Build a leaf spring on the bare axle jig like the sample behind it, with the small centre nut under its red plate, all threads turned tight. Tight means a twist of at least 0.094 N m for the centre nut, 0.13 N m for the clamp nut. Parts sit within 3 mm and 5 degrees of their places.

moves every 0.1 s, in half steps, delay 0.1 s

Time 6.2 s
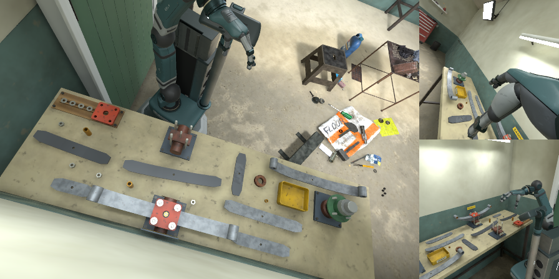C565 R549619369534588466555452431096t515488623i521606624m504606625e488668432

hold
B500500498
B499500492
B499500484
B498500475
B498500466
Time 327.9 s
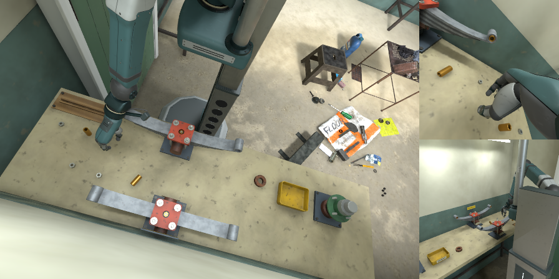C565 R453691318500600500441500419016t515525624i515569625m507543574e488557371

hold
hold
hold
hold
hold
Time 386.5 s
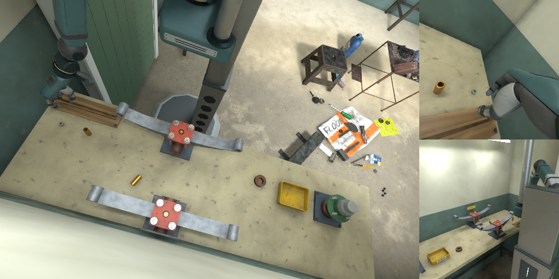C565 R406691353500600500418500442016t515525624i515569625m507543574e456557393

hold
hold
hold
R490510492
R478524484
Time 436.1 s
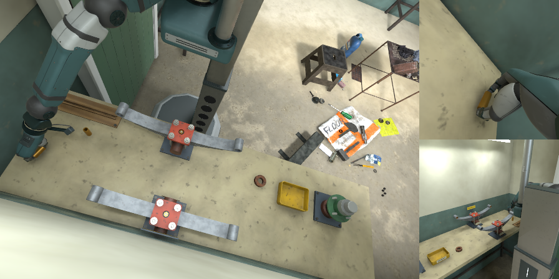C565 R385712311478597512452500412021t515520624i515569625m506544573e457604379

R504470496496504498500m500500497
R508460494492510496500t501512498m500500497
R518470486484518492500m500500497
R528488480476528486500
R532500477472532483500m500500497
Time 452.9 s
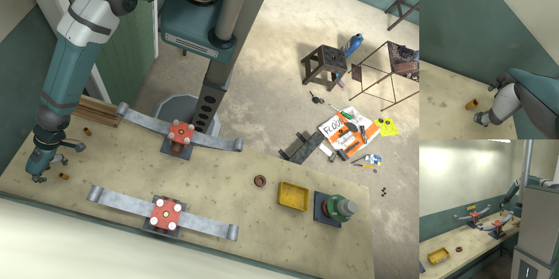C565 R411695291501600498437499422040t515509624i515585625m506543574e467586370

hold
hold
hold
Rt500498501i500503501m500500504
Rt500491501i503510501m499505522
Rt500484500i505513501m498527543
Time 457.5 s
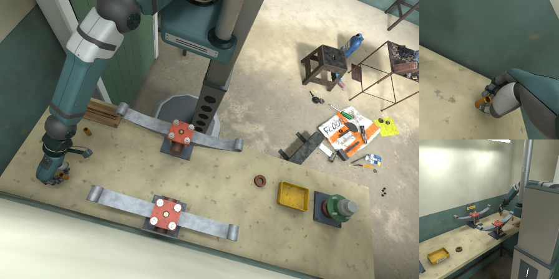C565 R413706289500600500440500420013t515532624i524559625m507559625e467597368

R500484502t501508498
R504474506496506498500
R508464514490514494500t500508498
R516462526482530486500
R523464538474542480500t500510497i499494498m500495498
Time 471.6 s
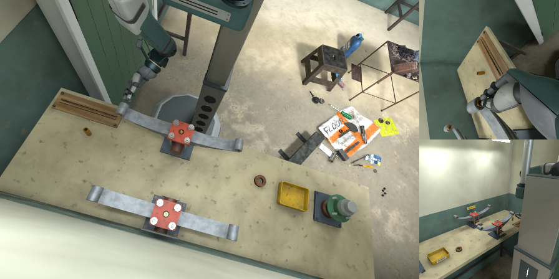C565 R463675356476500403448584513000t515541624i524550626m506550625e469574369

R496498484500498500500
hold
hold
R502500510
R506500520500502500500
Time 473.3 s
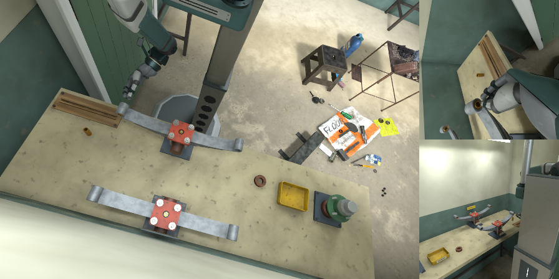C565 R463675359478505403443580517002t515538624i524554625m507555625e468574370

R478496514539480533500i499515500
R472496512543478533500t500494500
R468496511545476531500
R464496509545476529500
R458496507544474527500
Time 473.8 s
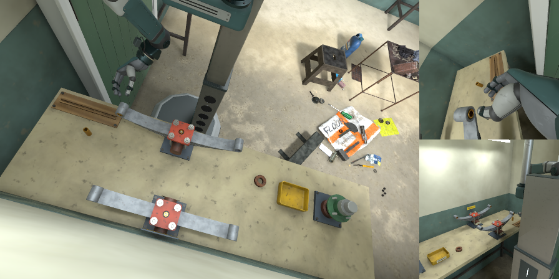C565 R457675362492536407419552527034t515523624i523571626m507571625e460566375

R452498507544474525500
R446498507544472525500
R442496507544470523500
R438494507544468521500
R436494509544468519500
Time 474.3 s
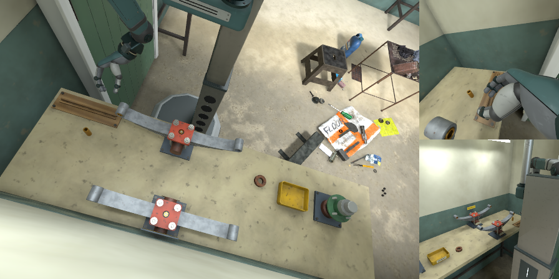C565 R444676364501569427404522520034t515523624i523572626m507571625e453552382

R436494511544466519500
R436494513542464517500
R436492515542464517500
R438492517542462515500
R442490519540460515500
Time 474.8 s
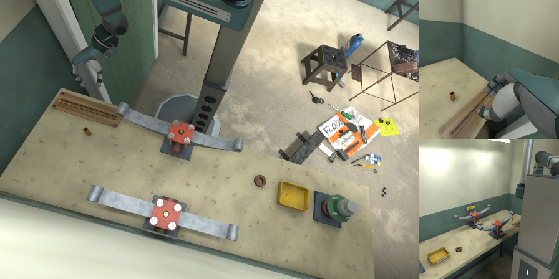C565 R428675368506592460400503493034t515523624i523572626m507571625e449541391

R444490521540460515500
R448490523538460513500
R452490523536460513500
R464492519528468509500
R476494514518478506500
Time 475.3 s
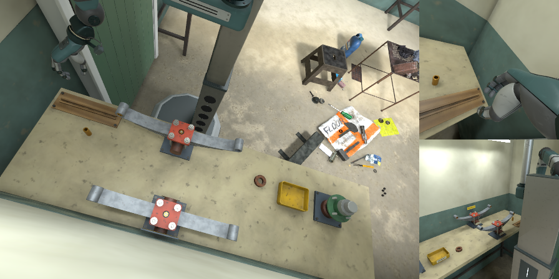C565 R414673375502600494409499459034t515523624i523572626m507571625e447534398

R490498508508490504500
hold
R500500502500500500500
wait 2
B499500500
B493500500
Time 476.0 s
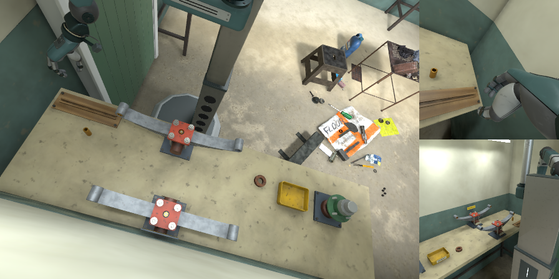C565 R412673377500600500412500453034t515523624i523572626m507571625e447533399

B481500500
B466500501
B453500501
B443500501
B437500501
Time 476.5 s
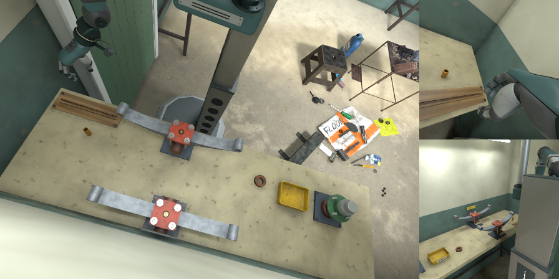C565 R424673373500600500412500453034t515523624i523572626m507571625e459533396

B435500501
B438500501
B443500501
B451500501
B463500501
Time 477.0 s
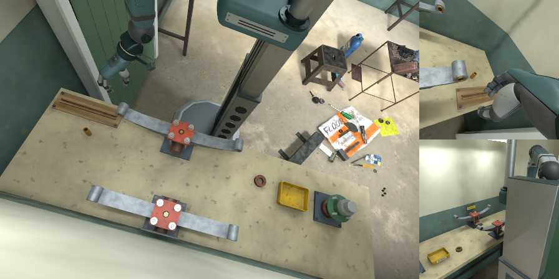C565 R456673365500600500412500453034t515523624i523572626m507571625e490533388

B477500500
B490500500
hold
hold
hold
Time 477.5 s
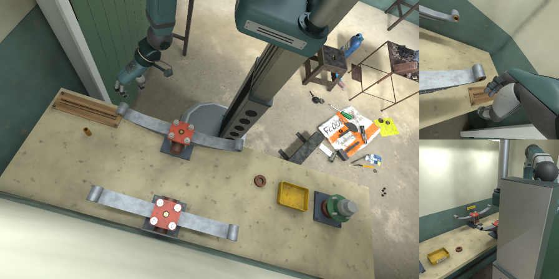C565 R466673362500600500412500453034t515523624i523572626m507571625e501533385

hold
R490500492
R472504485
R447506471
R427508457
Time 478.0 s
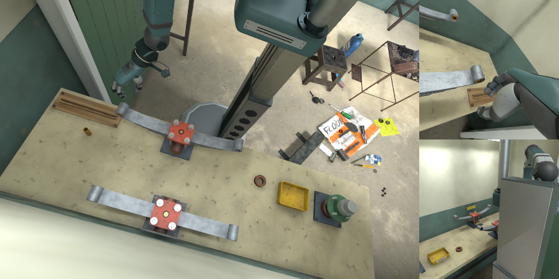C565 R464673361500600500412500453034t515523624i523572626m507571625e501534385

R415506450
R411506448500498502500
R411512446
R415526448
R425548455
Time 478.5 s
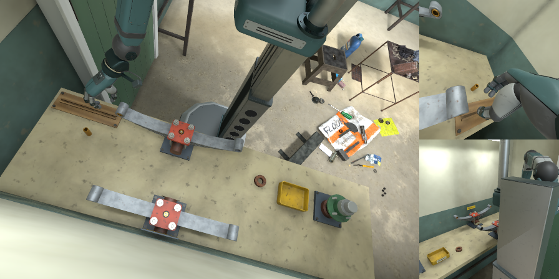C565 R443676348500600500412500452034t515523624i523572626m507571625e499543383

R433566461
R441576465
R449574469
R464558477
R476538486
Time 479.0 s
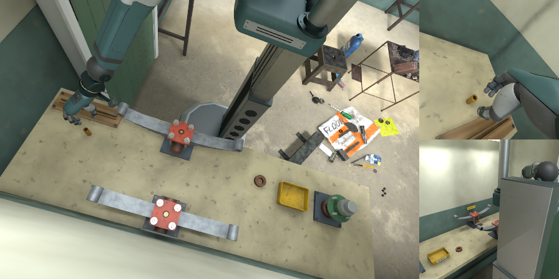C565 R425691338500600500412501452034t515523624i523572626m507571625e498571382

R488516494
R496506498
hold
R502502500500500500500
hold
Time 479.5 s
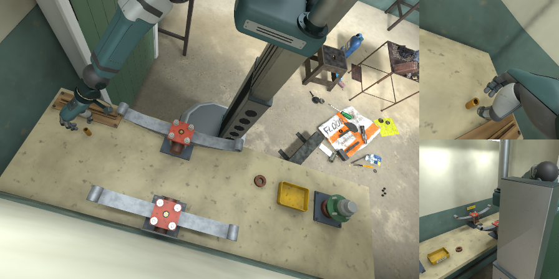C565 R422696336500600500412500452034t515523624i523572626m507571625e500581383

hold
hold
R504512494500498500500
R508524488
R510534488500498500500
R506532492t500505500i500494500m500495500
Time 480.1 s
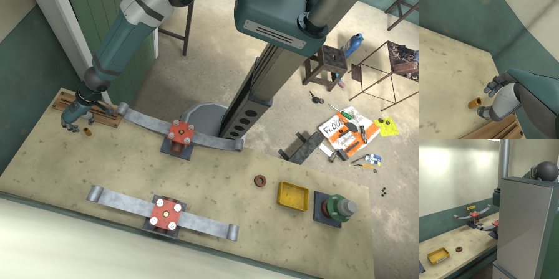C565 R423699335500600500413500451034t515523624i523572626m507571625e501584383

R502530496
R500526500t500505500i500494500m500495500
R500516500t500504500i500494500m500495500
Rt500503500i500494500m500495500
R500500500t500504500i500494500m500495500
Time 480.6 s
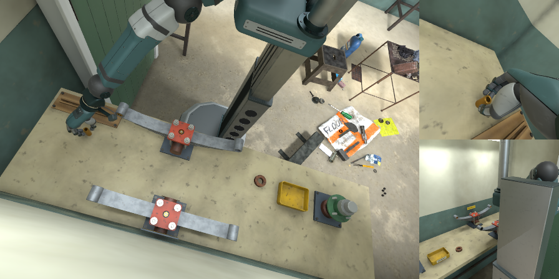C565 R424706334500600500413500451021t515528624i524564626m507565625e505596385

Rt500504500i500494500m500495500
Rt500504500i500494500m499500500
Rt500502499i500498499m500499499
Rt501507498i499497498m500497498
R500494500t501509497i499496498m500495498
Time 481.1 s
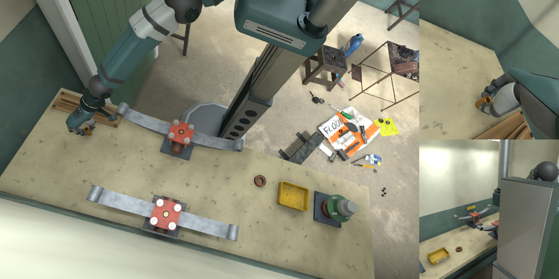C565 R424706334500600500413500451014t515531625i524558626m506562625e505596385

R500484500t501507498m500496499
R508468496496504500500t501508498
R520456490492508498500i499495498
R542442479482516494500t501509498m500496498
R561438471474524492500t501510497i499494498m499495498
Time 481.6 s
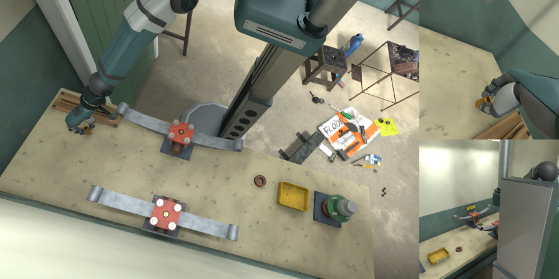C565 R425700333500600497412498453012t515532624i524558625m507561625e502584382

R575436469470530491500t502511497
R580442473468530487500t502512497m500495498
R586444476466530487500i498493498m500494498
R590448480464532485500
R594454486462532483500
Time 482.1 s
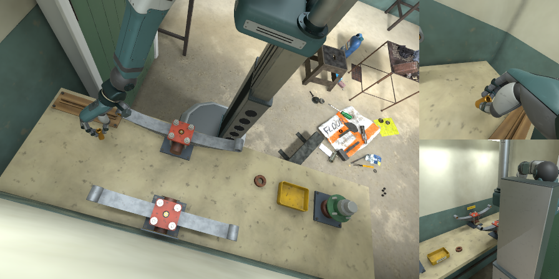C565 R444685325504595470403497477012t515533624i524558626m506560625e502559374

R596460490460532483500
R598464496458532481500
R600468502456534479500
R600472510454534475500
R598478514452532475500
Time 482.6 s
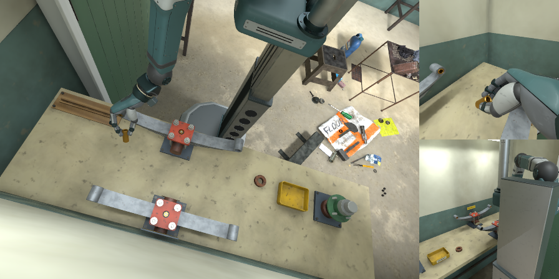C565 R468673322504577436401509505012t515532624i524558626m506560625e508546369

R590482518452532473500
R586486524453530471500
R580488527453530471500
R575488529451528471500
R569488531451528469500
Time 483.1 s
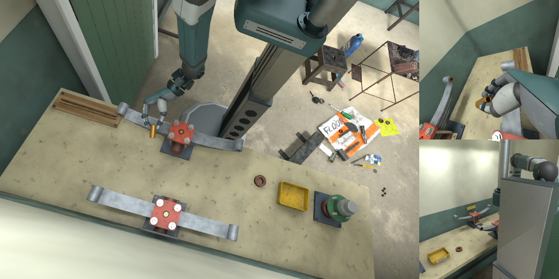C565 R490667327496543410411539523012t515532624i524558626m506560625e513548363

R563488531453526467500
R553488529455524467500t501512496
R544486527459520471500
R532490519470514479500
R518492512480510484500
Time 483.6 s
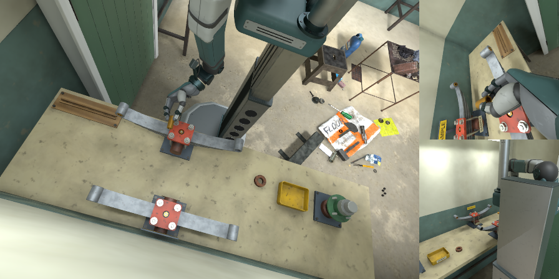C565 R505662335482508402431570519011t515532624i524558626m506560625e517557358

R508496506
R504498502496502498500
hold
hold
hold
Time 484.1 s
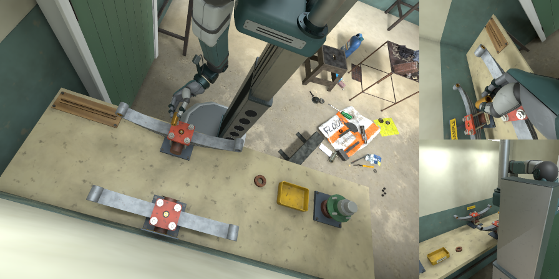C565 R507661336478500402437576514011t515532624i524558626m506560625e519559357

B493500500
B480500500
B465500500
B452500501
B443500501
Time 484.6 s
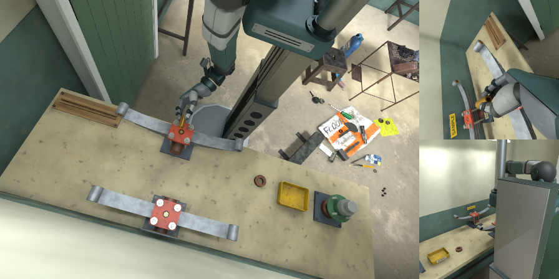C565 R516661334478500402437576514011t515533624i524558626m506560625e526559355

B437500501
B436500501
B438500501
R500500500 B444500500
B453500500
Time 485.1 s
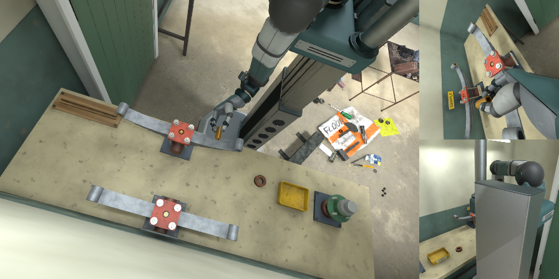C565 R548661326478500402436576514011t515532624i524558626m506560625e556559347

B465500500
B479500500
hold
hold
hold
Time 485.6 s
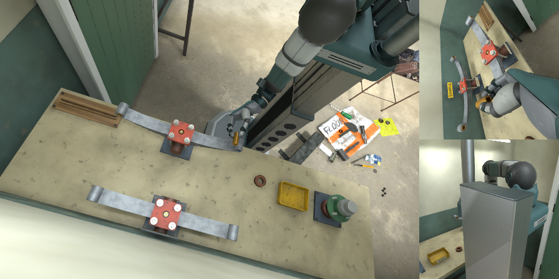C565 R560661323478500402436576514011t515532624i524558626m506560625e572559343

hold
hold
hold
hold
R498504516500502502500
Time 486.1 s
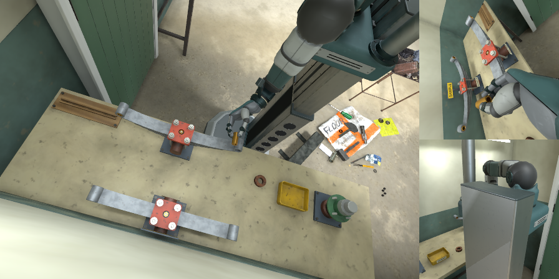C565 R560661323478500402436576514011t515532624i524558626m506560625e571559343

R499512536498506504500
R505530560496510502500
R513548574494514498500
R537558567496508494500
R555556549500500494500
